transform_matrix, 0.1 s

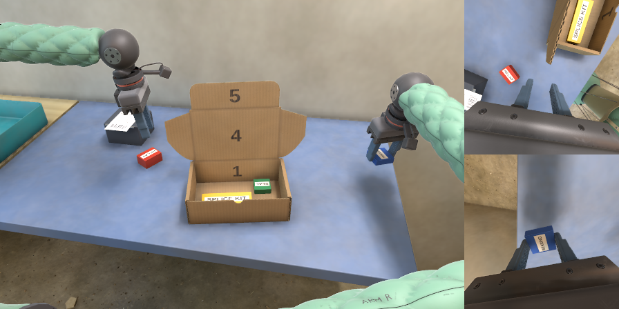R 843 -563 894, 22 13 -97, -51 86 0, 50. L 660 12 983, 4 -13 -99, -94 -34 1, 35. Camera -33 -470 1466, 77 28 -57, 32 -95 -3
right matrix: -0.831 -0.510 0.221 0.843 -0.492 0.860 0.134 -0.563 -0.258 0.002 -0.966 0.894; gripper: 0.050
left matrix: 0.341 -0.939 0.037 0.660 -0.930 -0.343 -0.134 0.012 0.138 0.011 -0.990 0.983; gripper: 0.035

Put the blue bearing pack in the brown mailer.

right matrix: -0.841 -0.493 0.222 0.815 -0.476 0.870 0.130 -0.534 -0.258 0.004 -0.966 0.919; gripper: 0.046
left matrix: 0.341 -0.939 0.036 0.661 -0.930 -0.343 -0.133 0.012 0.138 0.012 -0.990 0.983
